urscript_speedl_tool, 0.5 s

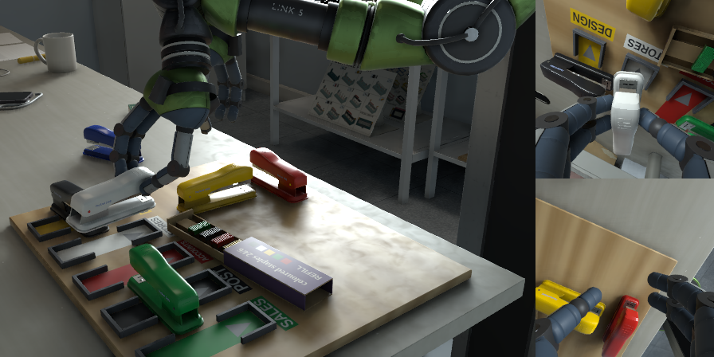R -83 304 935, 0 100 0, 41 0 91, 47, tips 0 -33 145, 12 32 147, -12 31 147. L -165 312 722, -48 87 -13, 72 31 -62, 20, tips 0 19 145, 12 -18 147, -12 -18 146. Camera 1160, 0 40 92, 100 1 0

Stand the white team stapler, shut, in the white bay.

speedl(in_tool([0.001, 0.000, 0.000, 0.00, 0.00, 0.00]), a=5) # right
rq_move(160) # right
set_thumb([0.000, 0.000, 0.000]) # right
set_index([0.000, 0.000, 0.000]) # right
set_middle([0.000, 0.000, 0.000]) # right
speedl(in_tool([-0.007, -0.012, 0.028, -0.23, 0.33, 0.40]), a=5) # left
rq_move(244) # left
set_thumb([0.000, 0.000, 0.000]) # left
set_index([0.000, 0.000, 0.000]) # left
set_middle([0.000, 0.000, 0.000]) # left
